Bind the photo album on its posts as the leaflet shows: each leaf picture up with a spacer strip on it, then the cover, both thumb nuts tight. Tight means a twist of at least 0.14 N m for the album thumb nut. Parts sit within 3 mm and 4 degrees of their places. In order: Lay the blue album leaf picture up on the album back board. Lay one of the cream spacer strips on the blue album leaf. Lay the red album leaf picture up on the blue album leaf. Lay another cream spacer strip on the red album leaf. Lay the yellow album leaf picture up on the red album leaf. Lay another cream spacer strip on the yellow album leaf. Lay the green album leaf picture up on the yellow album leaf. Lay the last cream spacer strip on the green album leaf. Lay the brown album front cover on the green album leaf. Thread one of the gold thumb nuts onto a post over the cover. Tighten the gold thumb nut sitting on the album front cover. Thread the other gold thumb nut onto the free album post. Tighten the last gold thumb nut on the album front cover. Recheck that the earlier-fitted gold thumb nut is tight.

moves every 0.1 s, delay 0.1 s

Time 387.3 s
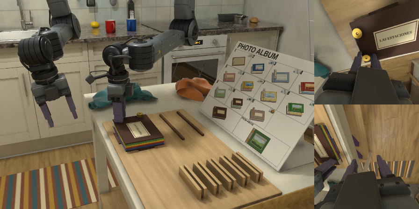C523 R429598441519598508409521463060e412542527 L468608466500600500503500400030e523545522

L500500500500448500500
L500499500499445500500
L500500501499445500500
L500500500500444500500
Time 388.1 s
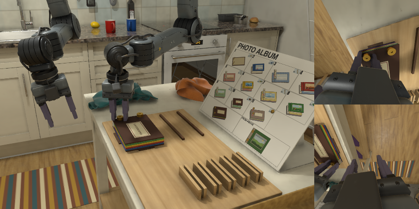C523 R429598441519598508409521463060e412542527 L468608466500600500599500511030e529544530

L500500500500444500500
L499500500499444500500
L500500500499445500500
L501500500500445500500
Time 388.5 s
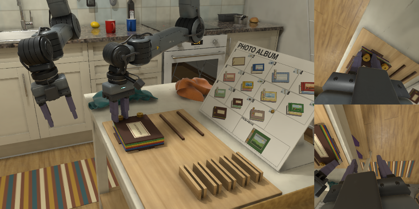C523 R429598441519598508409521463060e412542527 L468608466500600500557500582030e531543531

L500500500500444500500
L499500500500444500500
L500500499500444500500
L500500500500445500500
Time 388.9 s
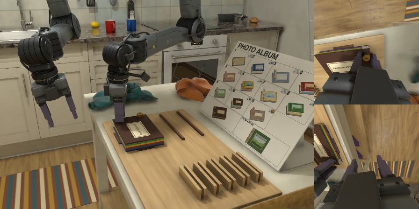C523 R429598441519598508409521463060e412542527 L468608466500600500475500597030e530543530

L500500500500445500500
L500500500500444500500
L500499500500444500500
L500500500500445500500
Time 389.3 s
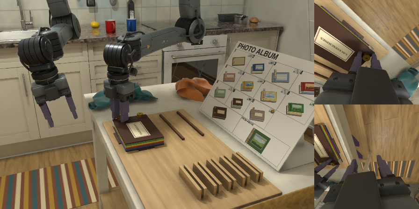C523 R429598441519598508409521463060e412542527 L468608466499600500410500544030e529544528

L500500500501445499500e489502489
L500500500501444500500
L499500499500446500500
L500500501500453499500
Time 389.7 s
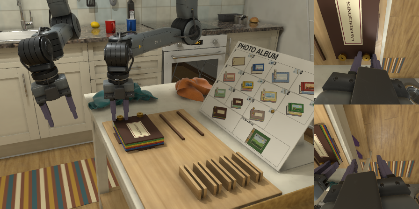C523 R429598441519598508409521463060e412542527 L468608466499600500408499461030e524544525

L500500500500463499471e498501493
L500500499500479500500
L501500500500493500500
hold
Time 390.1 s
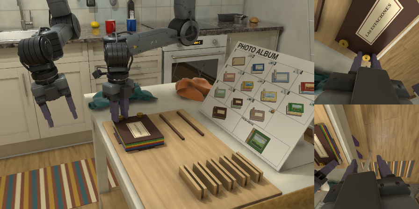C523 R429598441519598508409521463060e412542527 L468608466500600500435500424030e523544524

hold
hold
hold
hold
L500500500500516500500
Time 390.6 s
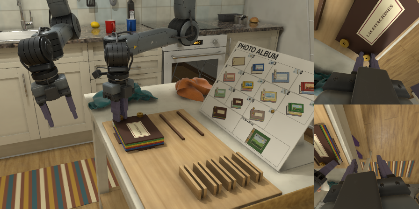C523 R429598441519598508409521463060e412542527 L468608466500600500435500424021e523544524

L500500500500534500500
L500500500500546500500
L500500500500553500500
L500500500500557500500
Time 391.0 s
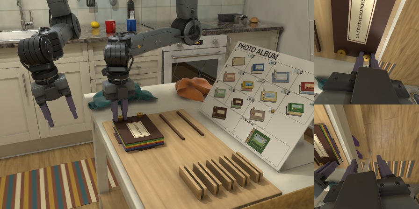C523 R429598441519598508409521463060e412542527 L468608466500600500402500480021e527544526

L500500500500558500500
L500500500500558500500
L500500500500558500500
L501500500500558500500
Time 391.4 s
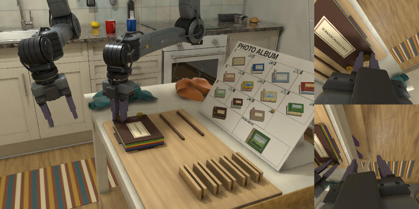C523 R429598441519598508409521463060e412542527 L468608466500600500423500564021e530544529

L501500500500557500500
L500500500500557500500
L500500500500557500500
L500500500500557500500
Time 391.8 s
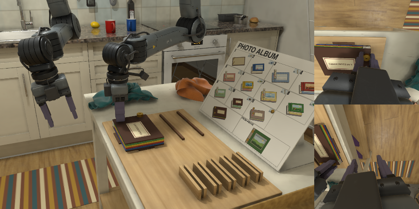C523 R429598441519598508409521463060e412542527 L468608466500600500501500600021e530543531

L500500500500557500500
L500500500500558500500
L500500500500558500500
L500500499500557500500
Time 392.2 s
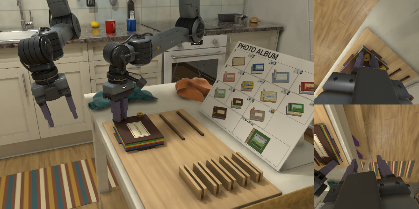C523 R429598441519598508409521463060e412542527 L468608466500600500578500563021e529544530

L500500499500557500500
L500500499500558500500
L500500499500558500500
L500500499500558500500e495501493
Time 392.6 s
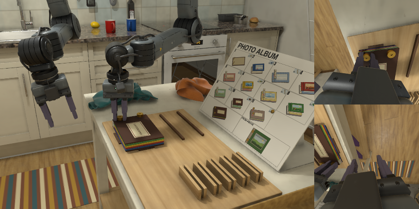C523 R429598441519598508409521463060e412542527 L468608466500600500598500480021e527544527

L500501499500557500500
L500501500500549500500
L500500500500539500500
L500500500501523500500
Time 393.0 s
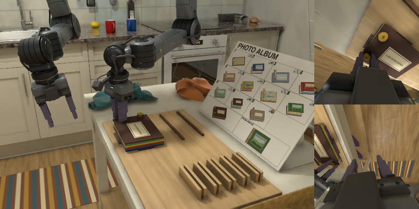C523 R429598441519598508409521463060e412542527 L468608466500600499558500419022e525544523

hold
hold
L500500500500500500510
L500500500500500500509
hold
